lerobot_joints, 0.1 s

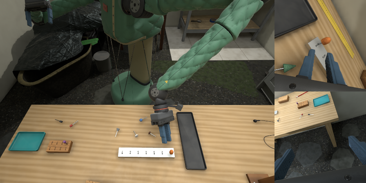R joints 64 37 -42 139 -112 88 43, 583 -24 1128, 47 57 -67, 71 -70 -10, 110. L joints 18 112 -58 124 16 -60 -17, 492 806 853, 46 69 -55, 84 -14 52, 23. Torso joints 593. Camera 740 901 1473, -43 -47 -77, -72 69 -2
{"right_j1.pos": 63.8, "right_j2.pos": 37.0, "right_j3.pos": -41.8, "right_j4.pos": 138.7, "right_j5.pos": -112.3, "right_j6.pos": 88.3, "right_j7.pos": 42.9, "right_grip.pos": 100, "left_j1.pos": 18.3, "left_j2.pos": 111.7, "left_j3.pos": -57.8, "left_j4.pos": 124.3, "left_j5.pos": 16.2, "left_j6.pos": -59.6, "left_j7.pos": -17.3, "left_grip.pos": 21, "t1.pos": 593.3}

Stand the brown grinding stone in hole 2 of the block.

{"right_j1.pos": 63.8, "right_j2.pos": 37.0, "right_j3.pos": -41.8, "right_j4.pos": 138.7, "right_j5.pos": -112.3, "right_j6.pos": 88.3, "right_j7.pos": 42.9, "right_grip.pos": 100, "left_j1.pos": 23.1, "left_j2.pos": 111.1, "left_j3.pos": -58.7, "left_j4.pos": 124.3, "left_j5.pos": 25.0, "left_j6.pos": -59.1, "left_j7.pos": -5.7, "left_grip.pos": 21, "t1.pos": 593.3}
